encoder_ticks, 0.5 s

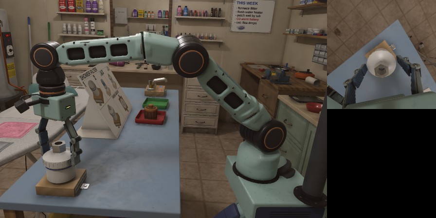R joints -17 43 -20 55 13 83 118, 644 78 963, 0 -1 -100, 89 -46 0, 102. Torso joints 237. Base. Camera 387 727 1329, -5 -95 -32, -100 4 3
1852,2543,1817,2676,2200,2996,3387,102,237,0,0,2048

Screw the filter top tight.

1916,2532,1949,2676,2113,2987,2739,102,237,0,0,2048
